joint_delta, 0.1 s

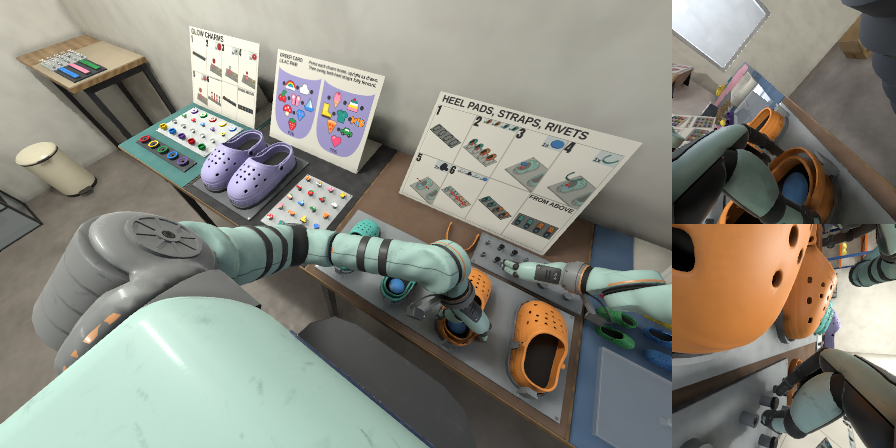R joints 86 47 -129 77 27 36 -16, 534 -162 19, 56 26 -79, -41 91 0, 11, tips 13 23 105, 13 56 106, 5 37 62. L joints 38 15 -57 107 70 -83 10, 306 -95 47, 2 -2 -100, -1 100 -2, 46, tips 13 1 105, 12 -78 105, 5 -38 53. Torso joints 290. Base. Camera 94 42 594, 43 35 -83, 57 -82 -5

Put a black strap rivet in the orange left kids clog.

R500500500500500500500491t500506500i500494500m500500500 L500500500500500500500499t499501500i500499501m500500500
